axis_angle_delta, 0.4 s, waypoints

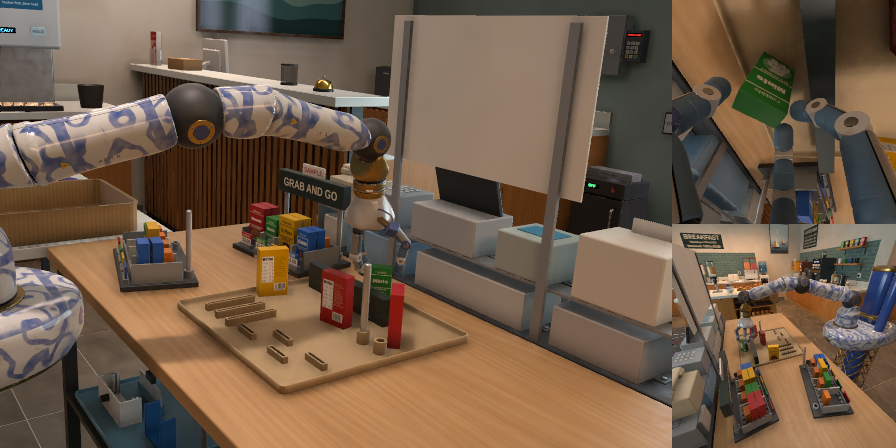R 735 -78 83, 16 11 -98, -75 66 -5, 42, tips 0 -57 147, 13 7 147, -13 7 147. Base. Camera -60 -1055 491, 57 78 -25, 81 -58 5

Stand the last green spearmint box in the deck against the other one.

position: 0.0 0.0 0.0; gripper: 1.4; thumb: 0.0 2.1 -0.1; index: -1.1 -0.7 -0.2; middle: 1.1 -0.7 -0.2
